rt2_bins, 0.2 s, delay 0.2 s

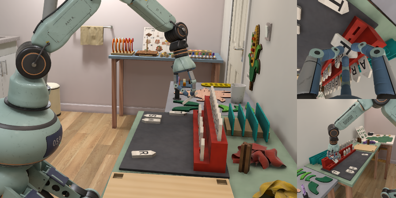R 532 208 858, 28 -18 -94, 96 4 28, 22, tips 0 -14 144, 20 8 146, -19 8 146. Base. Camera 527 -1133 1204, -12 95 -27, 99 13 2

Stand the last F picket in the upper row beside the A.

0 137 131 138 132 93 132 243 128 128 128 128 128 128 128 128 128 128 128 128
